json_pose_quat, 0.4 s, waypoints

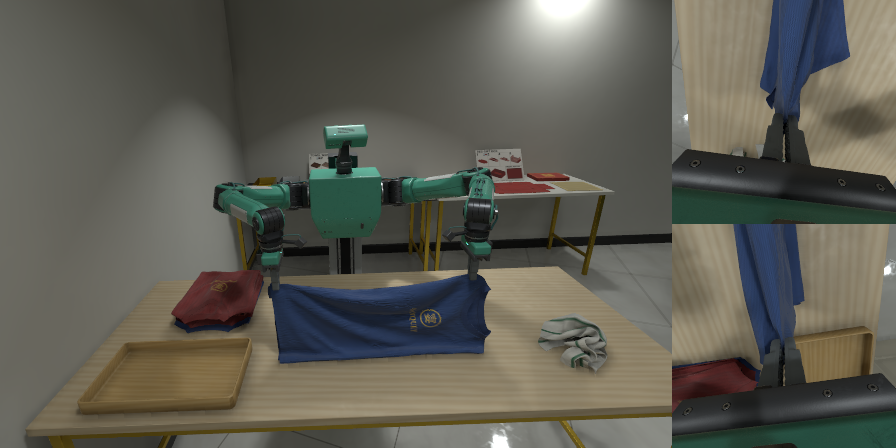R 727 -242 253, 0 1 -100, 100 0 0, 4. L 720 359 255, 0 1 -100, -100 0 0, 4. Base. Camera 1684 -63 797, -94 1 -35, 2 100 -3
{"right": {"position": [0.727, -0.242, 0.253], "rotation": [0.003, -0.707, -0.707, -0.003], "gripper": 0.004}, "left": {"position": [0.720, 0.359, 0.255], "rotation": [0.002, -0.708, 0.706, 0.001], "gripper": 0.004}, "base": [0.000, 0.000, 0.000]}

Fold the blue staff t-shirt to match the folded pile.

{"right": {"position": [0.726, -0.242, 0.253], "rotation": [0.001, -0.708, -0.706, -0.004], "gripper": 0.000}, "left": {"position": [0.719, 0.360, 0.256], "rotation": [0.004, -0.708, 0.706, 0.000], "gripper": 0.000}}
